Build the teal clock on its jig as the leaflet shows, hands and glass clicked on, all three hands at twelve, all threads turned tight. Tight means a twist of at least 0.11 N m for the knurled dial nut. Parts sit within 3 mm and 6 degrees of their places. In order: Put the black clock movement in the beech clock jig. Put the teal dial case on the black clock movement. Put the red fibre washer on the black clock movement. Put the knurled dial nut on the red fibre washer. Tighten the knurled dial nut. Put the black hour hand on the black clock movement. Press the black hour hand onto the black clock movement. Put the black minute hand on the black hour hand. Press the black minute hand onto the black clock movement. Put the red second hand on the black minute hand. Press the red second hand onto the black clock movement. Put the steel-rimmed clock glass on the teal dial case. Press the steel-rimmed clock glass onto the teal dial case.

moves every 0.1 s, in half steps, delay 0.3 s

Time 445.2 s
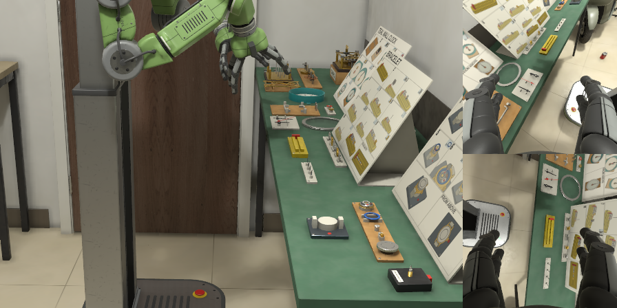C519 R516585673527587542593465513126t518426647i518574647m482574647r482426647e433568636 L509596756549561438414522454126t518574647i518426647m482426647r482574647e454553723

hold
R514500489500504497500t500506500i500494500m500494500r500506500 L514494509503498503500
R537500475500510494500t500512500i500489500m500489500r500511500 L533486523508496506500
R560502462499518490500i500489500m500489500r500511500 L554478539514494512500
R577502451497522489500t500509499i500489499m500489499r500511499 L570470550517492514500
R585504441499526487500t500506500i500489500m500489500r500511500 L578466555519492517500
R586504434502528487500t500506500i500489500m500489500r500511500 L581466558522490517500
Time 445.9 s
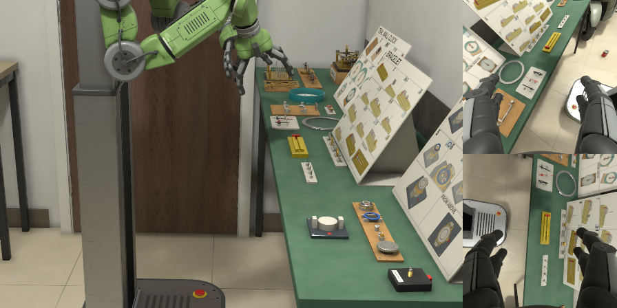C519 R525585667535585539592461504109t518438647i518563647m482563647r482437647e436569639 L517592762547568444414520453126t518574647i518426647m482426647r482574647e454556727

R582506424505530487500t500506500i500488500m500488500r500512500 L585466557522486517500
R575506417506532489500t500507500i500489500m500489500r500511500e522510509 L587464550524480516500e551504559
R567508411509534489500t500507500i500496500m500496500r500504500 L591462537524468516500e550506543
R558510408512534489500t500508500i500495500m500495500r500505500 L593464525527456516500
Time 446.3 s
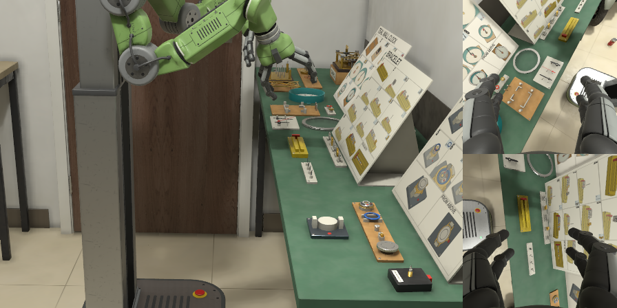C519 R541586655547582533588454488091t518444647i518551647m482551647r482449647e445572643 L532587773541580456415516450126t518574647i518426647m482426647r482574647e461557742

R553512405516536490500t500508500 L590468507525446512500
R549512403517536492500t500502500i500490499m500490499r500510499 L582470490523440503500
R544514405517534492500t500515499i500472495m500472495r500528495 L570478475519436493500
R539514407516534493500t500501500i500501500m500501500r500499500 L559484460516436482500
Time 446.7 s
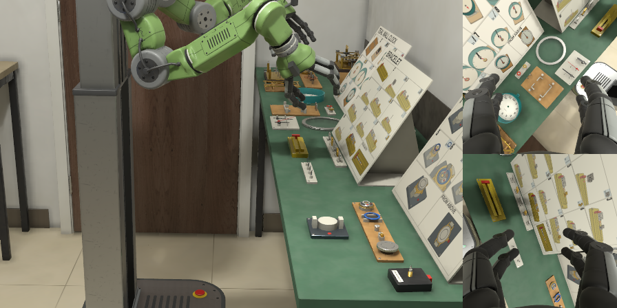C519 R555588636559576528579451463074t518454647i518544647m482544647r482456647e453575643 L552580779540590482431517430126t518574647i518426647m482426647r482574647e472557749

R536514410517534495500t500501500 L544494444508440473500
R533514410520534495500 L527500430499444465500
R530516413521534496500 L512508417488452459500
R527516413520534498500 L499514409477460456500
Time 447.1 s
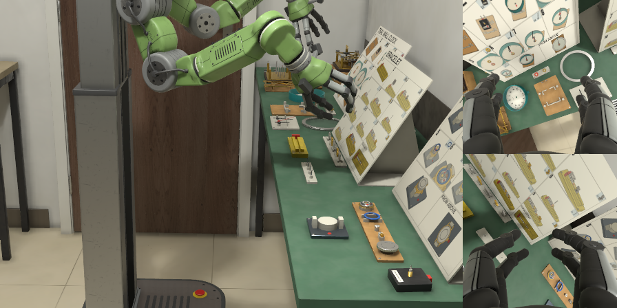C519 R564591616568570522566454440061t518459647i518536646m482536646r482464646e460576641 L566577772550586512470530409126t518574647i518426647m482426647r482574647e471561743

R526514414520534498500 L490516412473468457500
R524516416520534500500 L485518418473474460500
R520518417521532502500 L484516429474480464500
R519518418523532503500 L488514442478484471500
